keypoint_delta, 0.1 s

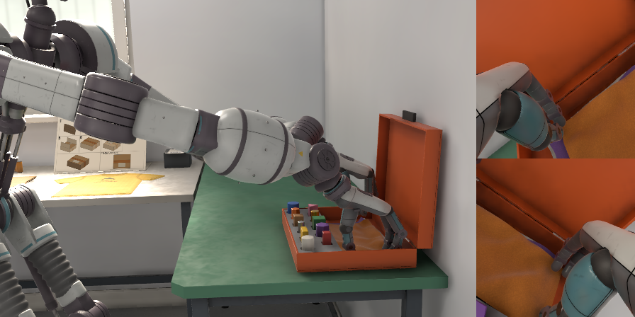R 290 430 1123, 9 100 1, 99 -9 8, 60, tips 21 14 153, 30 94 154, 6 94 154. L 317 398 1350, 15 99 -3, -97 16 16, 0, tips 20 -51 153, 30 -65 155, 6 -64 154. Camera 461, -1 18 98, 100 4 0

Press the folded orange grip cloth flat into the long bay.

R503501500508499500493501499t500509500i500498500m500499500 L500500500t501497499i500503499m500500500
